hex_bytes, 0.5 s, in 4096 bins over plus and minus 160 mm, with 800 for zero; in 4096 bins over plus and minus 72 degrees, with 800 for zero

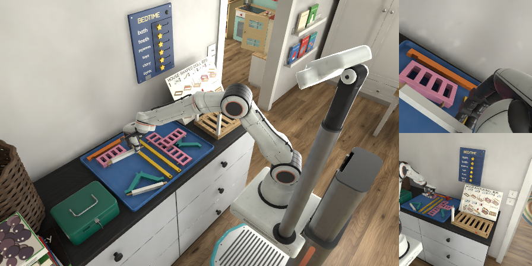R -312 1000 995, 0 100 1, -62 -1 79, 12, tips 21 50 176, 33 83 178, 9 82 178, -14 61 80, -31 60 72. Base. Camera 1086, 1 67 75, 100 -2 0

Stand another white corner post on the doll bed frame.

7E68027F8801804800FFF80080080080080080080080080080080080080080080080A44E800
